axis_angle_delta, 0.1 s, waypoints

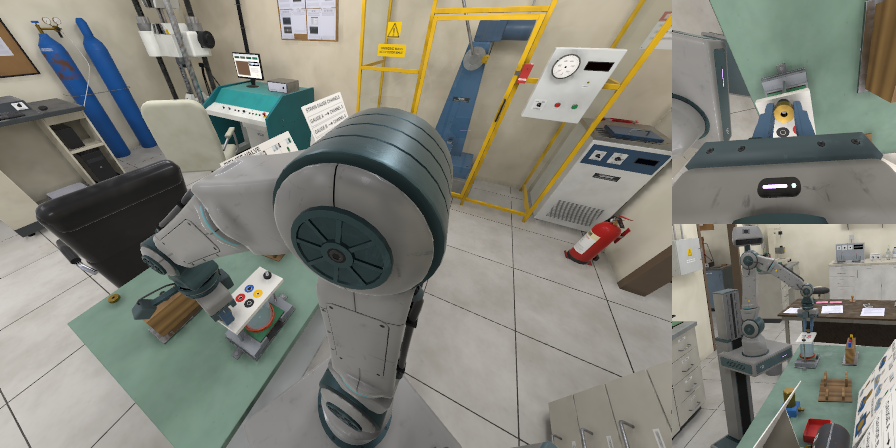R 339 164 1037, 0 -1 -100, 96 27 0, 26. Base. Camera -8 102 1528, 61 -44 -66, -59 -81 0

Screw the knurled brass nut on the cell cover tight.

position: 0.0 -0.1 0.0; rotation: 0.01 -0.03 -1.00 26.8; gripper: 0.0
base: 0.0 0.0 0.0
